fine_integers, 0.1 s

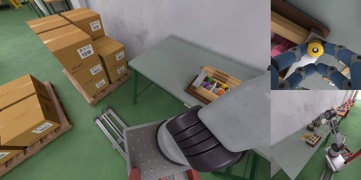R 400 -514 98, -11 5 -99, -40 -91 0, 22, tips 18 -19 147, 18 19 147, -18 7 143, -18 -7 143. Base. Camera 292 175 519, 54 -12 -83, -21 -98 0
39977,-51377,9815,-30396,6409,1827,2173,1813,-1895,14682,1842,1878,14667,-1842,673,14299,-1842,-665,14298,0,0,0

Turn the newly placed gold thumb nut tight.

40464,-50699,9815,-27641,13575,1642,614,1813,-495,14181,1842,78,13967,-1842,73,13999,-1842,-65,13998,1,4,1
